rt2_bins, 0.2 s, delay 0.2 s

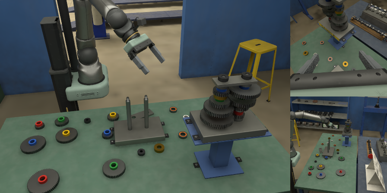R 331 -525 381, 54 -50 -67, -66 -75 3, 110. Base. Camera 170 -1362 797, 12 83 -55, 99 -16 -2

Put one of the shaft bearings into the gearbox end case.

0 139 124 128 127 124 124 0 128 128 128
